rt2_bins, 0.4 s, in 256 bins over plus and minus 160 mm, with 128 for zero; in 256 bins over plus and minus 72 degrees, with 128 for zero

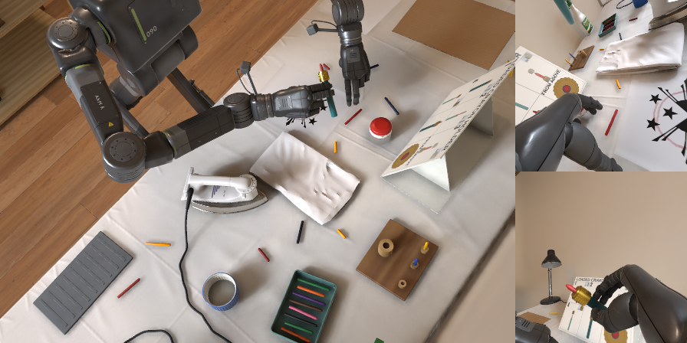R 527 114 262, 30 84 -45, 77 6 63, 10, tips 15 33 124, 24 58 125, 7 58 125, -10 43 56, -22 42 51. L 489 271 83, 1 -1 -100, -73 68 -1, 96, tips 15 9 124, 24 -102 125, 6 -102 125, -10 -40 66, -21 -39 59. Base. Camera 1025 -507 1270, -41 29 -86, 75 65 -14

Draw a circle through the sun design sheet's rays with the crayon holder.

0 155 138 108 156 157 118 255 128 128 128 128 128 128 128 128 128 128 128 128 128 128 128 128 128 128 128 128 128 1 128 128 128 128 128 128 128 128 128 128 128 128 128 128 128 128 128 128
